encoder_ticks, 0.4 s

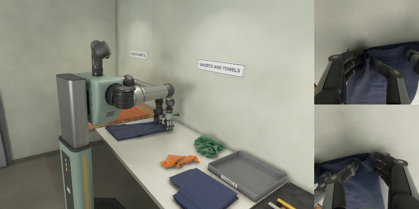R joints 91 5 -116 53 -66 17 -106, 657 -63 21, 2 6 -100, -38 -92 -6, 35, tips 0 -28 146, 23 25 146, 0 25 146, -23 25 147. L joints 92 -4 -132 38 -60 36 -152, 684 68 18, -2 -6 -100, -39 -92 6, 12, tips 0 14 141, 23 -16 144, 0 -16 144, -23 -16 144. Torso joints 706. Base. Camera -564 -1098 722, 69 66 -30, 70 -71 5
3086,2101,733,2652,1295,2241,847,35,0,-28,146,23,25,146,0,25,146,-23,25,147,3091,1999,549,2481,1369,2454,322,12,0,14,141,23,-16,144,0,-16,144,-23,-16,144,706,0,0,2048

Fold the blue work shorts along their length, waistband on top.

3082,2099,730,2649,1298,2238,846,34,0,-26,144,23,24,147,0,25,147,-23,26,147,3086,1996,548,2479,1371,2451,326,0,0,6,139,23,-12,144,0,-12,144,-23,-12,144,706,0,0,2048
